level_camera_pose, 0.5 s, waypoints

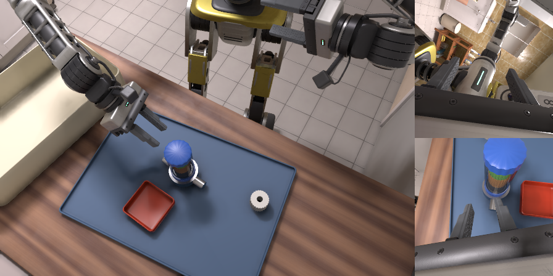R -145 664 332, 61 74 -29, -29 -13 -95, 37. L 104 445 464, -82 18 54, -30 -94 -14, 82. Base. Camera 1590, -4 90 43, 100 4 0
R464666333561574471471487405037 L526611366418518554470406486082 B500500500

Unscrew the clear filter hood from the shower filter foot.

R464676328561565455440500420037 L510627352435553554453416527082
